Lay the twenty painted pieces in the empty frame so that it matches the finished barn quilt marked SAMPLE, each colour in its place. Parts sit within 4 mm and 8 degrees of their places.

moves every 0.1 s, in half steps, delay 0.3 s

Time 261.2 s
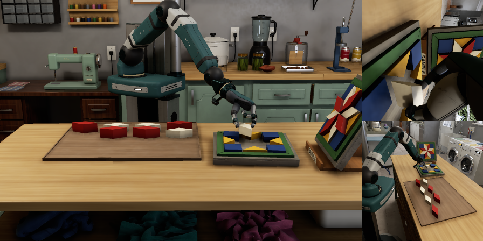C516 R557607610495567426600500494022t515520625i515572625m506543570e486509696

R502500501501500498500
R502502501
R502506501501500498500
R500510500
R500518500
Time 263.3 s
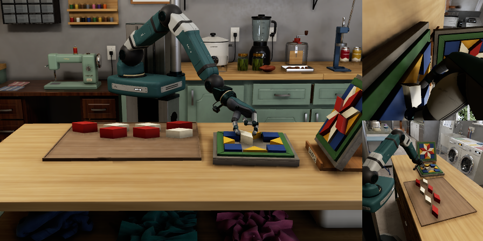C516 R557612610496567426600499494030t515515625i515578626m506543570e488512695

R500482500
hold
hold
hold
R479500505503504499500
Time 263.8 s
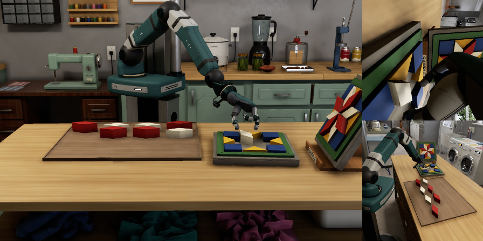C516 R558607610496567425600499494032t515514625i515579626m506543574e487510696

R455498513504506499500
R421496524511512500500
R392498533515518499500
R376498538517522500500
R367498537517524500500
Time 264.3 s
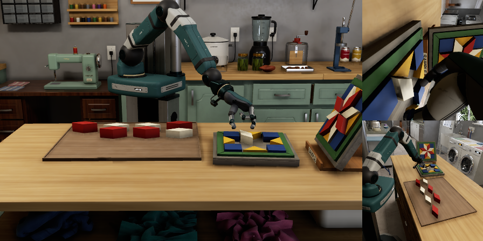C516 R551607612494569427600499491032t515515625i515579626m506543574e483505697

R366498536518526498500
R363498537518528498500
R361498537518530498500
R362498535518530498500
R362498535518534498500
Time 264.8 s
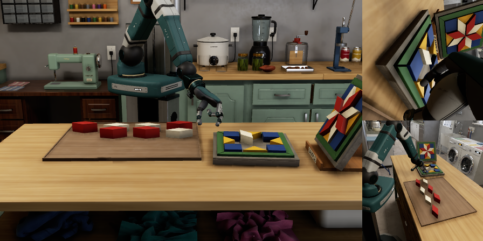C516 R517607623482579441595500470032t515515625i515579626m506543574e468491704

R360498534518536498500
R359498536518538498500
R359500536516540497500
R358500533517542495500
R360500534517544495500
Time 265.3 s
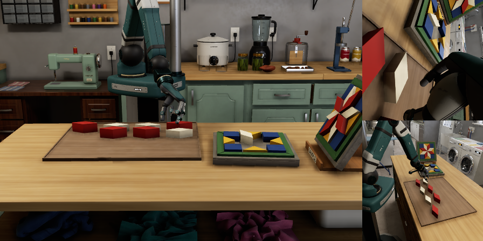C516 R485607633471587460584503446032t515515625i515579626m506543574e456484710

R367504532515542495500
R379508528512540496500
R410508520508530496500
R440506512504518499500
R466504507502510501500
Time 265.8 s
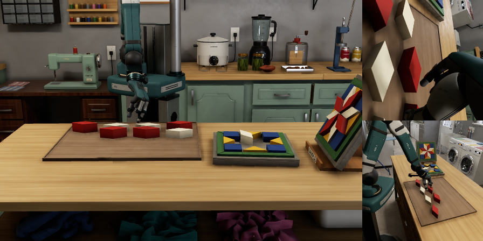C516 R447608644465593488555510417032t515515625i515579626m506543574e441479717

R485502501502504501500
hold
hold
hold
hold
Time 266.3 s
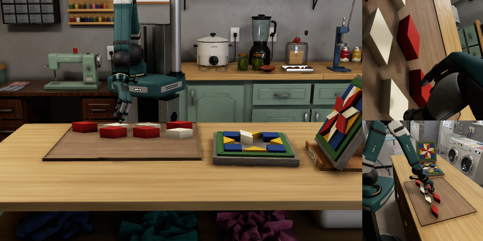C516 R436609646465594495545512411032t515515625i515579626m506543574e439479717

hold
R497500501
hold
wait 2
R497510509500502500500
R491520520
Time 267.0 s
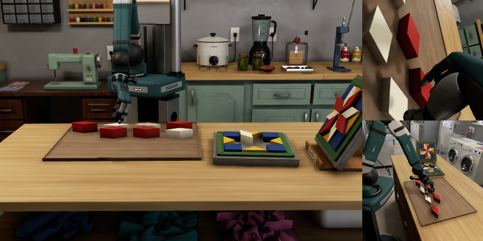C516 R436609647465593495545512411032t515515625i515579626m506543574e439479717

R489530524500504500500
R490536522
R493528512
R499518504
hold
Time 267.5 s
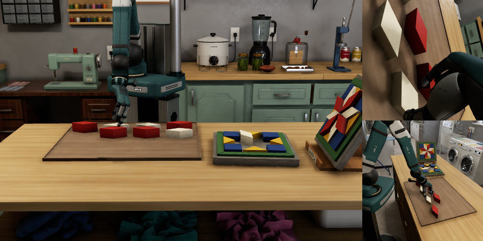C516 R434614651465594496543512411032t515515625i515579626m506543574e438480715

R500502500
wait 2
Rt500505500i500495500
hold
Rt500505500i500494500
Rt500505500i500494500
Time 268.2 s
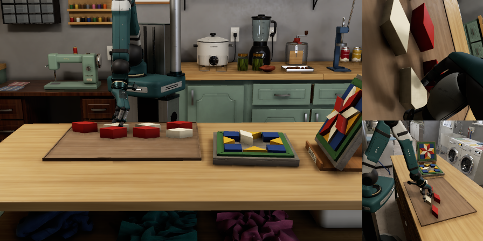C516 R434617652465594496543512410031t515515625i515579626m506543574e438481711

Rt500505500i500494500
Rt500501499i500498499
Rt501503499i501495499m500500499
Rm500500497
Rt500505499
Rm500500497
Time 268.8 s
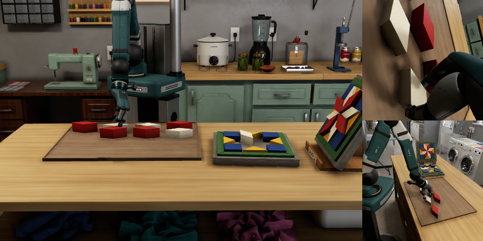C516 R434617652465594496543512410023t515520625i515573626m506543574e438481711

hold
hold
R498500499503512492500
R496500499505524485500
R495498496507542475500
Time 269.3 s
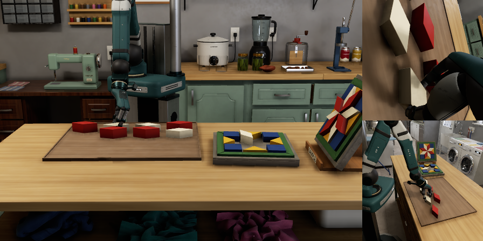C516 R434617652465594496543512410022t515520624i515572626m506543570e438481711

R491498495506560466500
R491500497505566463500
R492500499502560467500
R494500500500542477500
R494500500500524487500
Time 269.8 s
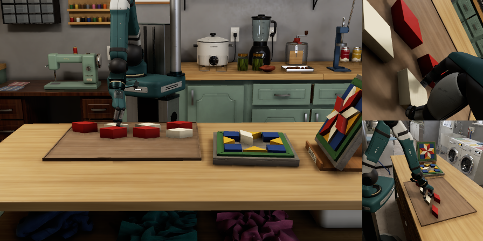C516 R433617651487599510510511401022t515520624i515572626m506543570e436482711

R496498501499506497500
R500494500501492504500
R502486501501482509500
R504476499502474513500
R512460496500476511500
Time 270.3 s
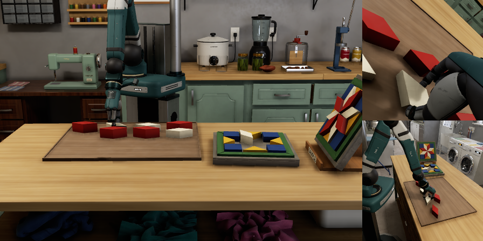C516 R433617651504599511486512402022t515520624i515572626m506543570e436481711

R526446488500480506500t501504500m500500499
R555446473501478503500
R584456456502474501500
R608472443500472500500
R623488438501472498500
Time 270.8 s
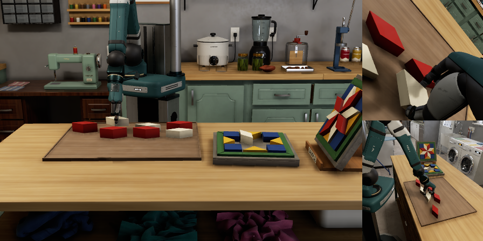C516 R436608650493599511503512401022t515520624i515572626m506543570e438478719

R630496436501472498500
R631500437498472499500
R631502437498474499500
R631502437499478497500
R631502437499480497500
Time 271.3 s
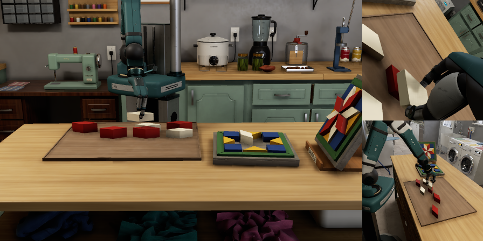C516 R463602635490599511528513405022t515520625i515572626m506543569e446480714

R631502437499482497500
R630500436499482497500
R629500438498484499500
R629502438499486497500
R627502438499486497500
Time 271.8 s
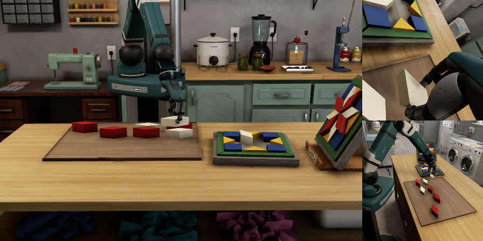C516 R500602616488599508549513414022t515520625i515572626m506543569e462493698

R625502437498486499500
R620504439498488499500
R602508448499492497500
R580514461499494497500
R549516475
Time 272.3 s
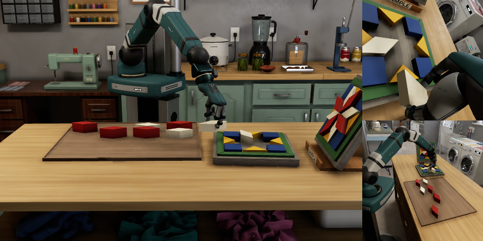C516 R530601601487599506560513421022t515520625i515572626m506543569e475510688

R525516490
R508508496
hold
R500500500
hold
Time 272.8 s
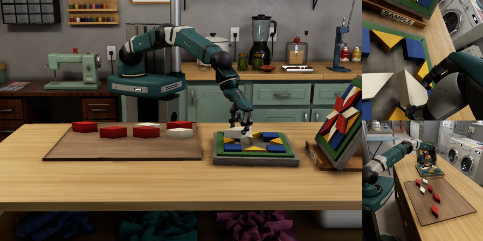C516 R548604592487599506564513424022t515520625i515572626m506543569e485532681

R500500500
hold
R498500499498500499500
R498498499496500499500
R498500499
R498504499498500499500
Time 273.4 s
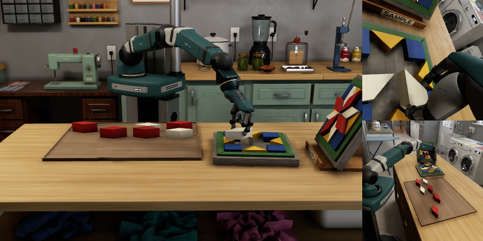C516 R549605592488599505564512424022t515520625i515572626m506543569e485532681

R500512500
R499516502
R499522502
R500528500
R500526500
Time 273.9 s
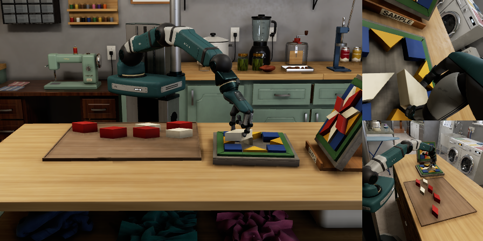C516 R548607592488599503564510424022t515520625i515572626m506543569e485532681

R500520500
R500512500
hold
hold
hold
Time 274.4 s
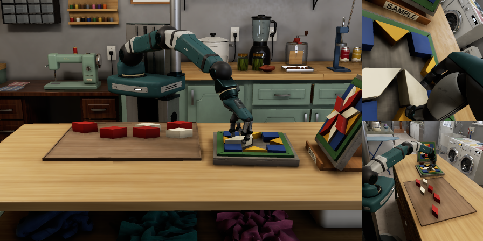C516 R548613592488599503564510424022t515520625i515572626m506543569e485534680

R497502501t500502500i500498500
Rt500499500i500499500
Rt500497500i500502500
R500500500t500495500i500504500
R500492500t500493500i500507500m500500501
R500484500t500494500m500500503
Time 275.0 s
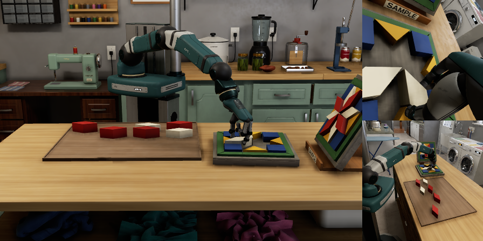C516 R548613592488599503564510424023t515520625i515573626m506543569e485534680

R500478500t500497500i500503500m500500504
R500476500t500500499m500500504
R500480500t500501500
R500484500
hold
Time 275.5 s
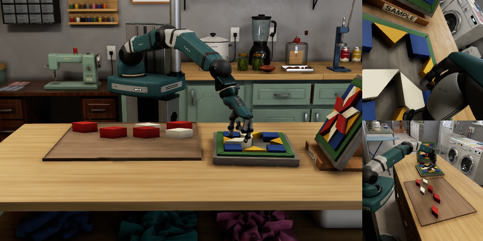C516 R548610592488599503564510424033t515513625i515580626m506543572e485533680

hold
hold
R486500510499508496500
R467498520500516489500
R442496536501530481500
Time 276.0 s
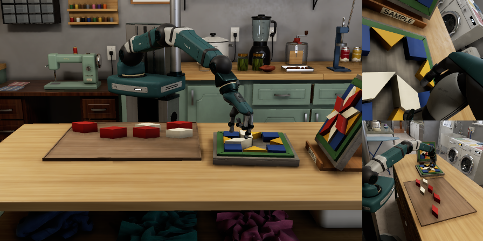C516 R548607592488599503564510424032t515514625i515580626m506543574e485532681

R421498552501540473500
R404500565501548468500
R393502572502552465500
R390504575502554460500
R390504575502554458500
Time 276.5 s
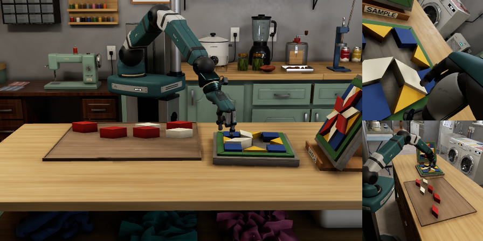C516 R532607602510599503539499408032t515514625i515580626m506543574e475507689

R390506575502554458500
R393508572502550458500
R401510566501546462500
R415510558502540467500
R440510542501528475500
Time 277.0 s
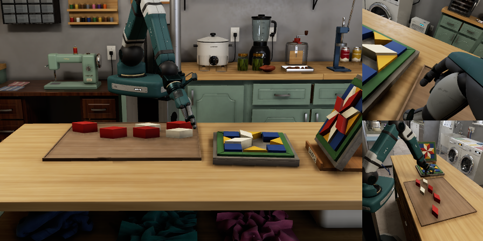C516 R507607620544589491493494400032t515514625i515580626m506543574e463493699

R463508525501518485500
R481506510500508494500
hold
R497502501
hold
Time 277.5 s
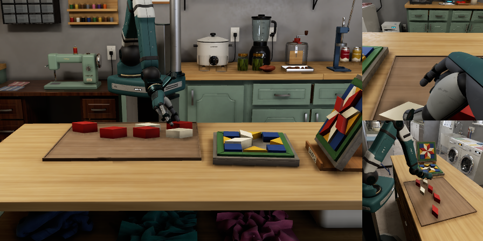C516 R491608631560576477464499407032t515514625i515580626m506543574e456488702

hold
R509508503500498500500
R519518507500496500500
R523530508500494500500
R523536508
R515530505501496498500
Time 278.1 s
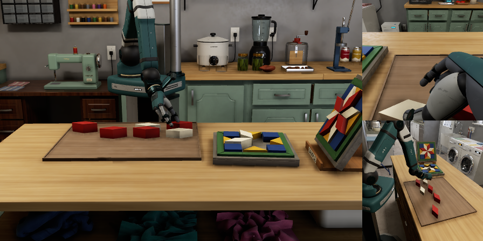C516 R493610632560576478466499406032t515514625i515580626m506543574e457490700

R506520502
R502510501500500500500
hold
hold
hold
